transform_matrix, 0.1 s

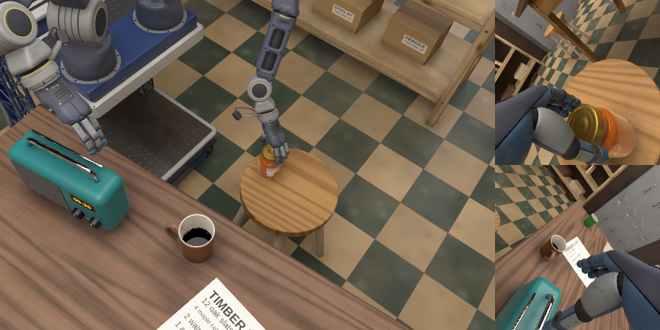R 534 -387 1037, 0 0 -100, 100 0 0, 81, tips 13 -10 103, 18 89 104, 3 90 105, -11 90 102. L 676 102 570, 0 0 -100, -95 31 0, 68, tips 13 0 105, 18 -79 106, 3 -81 105, -10 -80 102. Camera 1084 -653 1761, -30 47 -83, 78 62 6
right matrix: 0.000 1.000 -0.001 0.534 1.000 0.000 0.000 -0.387 0.000 -0.001 -1.000 1.037; gripper: 0.081; thumb: 0.013 -0.010 0.103; index: 0.018 0.089 0.104; middle: 0.003 0.090 0.105; ring: -0.011 0.090 0.102
left matrix: -0.307 -0.952 -0.001 0.676 -0.952 0.307 -0.003 0.102 0.003 0.000 -1.000 0.570; gripper: 0.068; thumb: 0.013 0.000 0.105; index: 0.018 -0.079 0.106; middle: 0.003 -0.081 0.105; ring: -0.010 -0.080 0.102

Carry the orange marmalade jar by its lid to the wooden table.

left matrix: -0.307 -0.952 0.001 0.677 -0.952 0.307 -0.003 0.102 0.003 -0.001 -1.000 0.568; gripper: 0.062; thumb: 0.013 -0.003 0.105; index: 0.018 -0.075 0.106; middle: 0.003 -0.076 0.105; ring: -0.010 -0.075 0.102
